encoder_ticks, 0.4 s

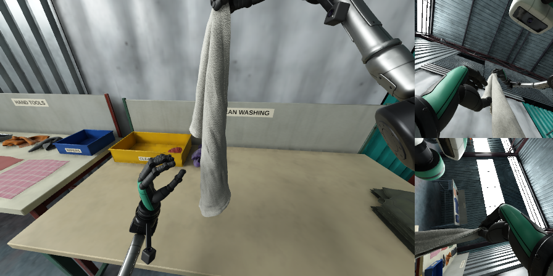R joints 108 12 -41 44 143 -92 -92, 465 18 1490, 12 87 -48, -79 38 49, 0, tips 14 39 125, 19 51 126, 4 50 126, -13 47 122, -28 49 109. L joints -4 0 1 108 159 -70 -113, 389 119 1154, 41 -75 52, 26 -45 -86, 30, tips 15 -24 124, 21 -69 125, 4 -69 125, -13 -70 122, -28 -72 109. Torso joints 306. Base. Head 6 24. Camera 122 9 1390, 88 9 -47, 10 -100 -1
3282,2190,1577,2554,3671,1002,1004,0,14,39,125,19,51,126,4,50,126,-13,47,122,-28,49,109,2006,2043,2058,3276,3859,1247,765,30,15,-24,124,21,-69,125,4,-69,125,-13,-70,122,-28,-72,109,306,0,0,2048,2112,2323

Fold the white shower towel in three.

3282,2189,1577,2554,3671,1003,1005,0,18,63,115,19,37,120,5,43,123,-13,48,122,-28,49,109,2005,2043,2058,3276,3858,1248,765,30,15,-24,124,21,-69,126,4,-69,126,-13,-70,122,-28,-72,109,306,0,0,2048,2112,2323
